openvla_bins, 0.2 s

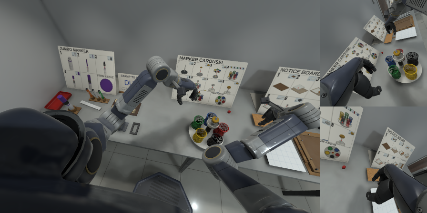R 518 66 600, -1 55 84, 67 -61 41, 23, tips 15 19 125, 15 69 126, 6 44 74, -10 40 66, -21 39 60. L 126 -31 570, 12 63 77, -89 41 -19, 46, tips 15 -16 124, 23 -77 125, 6 -78 125, -10 -40 66, -21 -39 60. Base. Camera 680, 0 -59 -81

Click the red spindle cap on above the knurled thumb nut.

118 111 158 125 121 116 48 128 128 127 129 124 127 128 128 127 128 128 128 128 128 127 103 119 137 126 116 104 124 128 128 128 128 128 128 128 128 128 128 128 128 128 128 128 128 128 128
